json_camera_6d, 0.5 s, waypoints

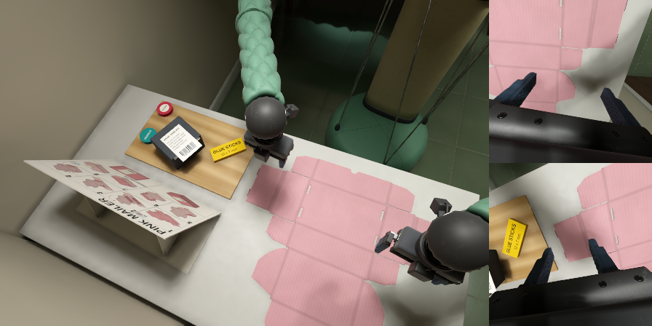R 70 -14 825, 13 38 92, 86 42 -29, 60. L 342 209 644, 9 45 89, 84 45 -31, 110. Base. Camera 1671, -9 -45 -89
{"right": {"position": [0.070, -0.014, 0.825], "rotation": [0.494, -0.826, 0.271, 0.860, 0.420, -0.289], "gripper": 0.060}, "left": {"position": [0.342, 0.209, 0.644], "rotation": [0.535, -0.776, 0.334, 0.840, 0.445, -0.310], "gripper": 0.110}, "base": [0.000, 0.000, 0.000]}

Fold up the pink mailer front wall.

{"right": {"position": [0.069, -0.014, 0.825], "rotation": [0.494, -0.826, 0.271, 0.860, 0.419, -0.290], "gripper": 0.060}, "left": {"position": [0.342, 0.209, 0.645], "rotation": [0.535, -0.776, 0.334, 0.840, 0.445, -0.311], "gripper": 0.110}, "base": [-0.002, 0.040, 0.000]}
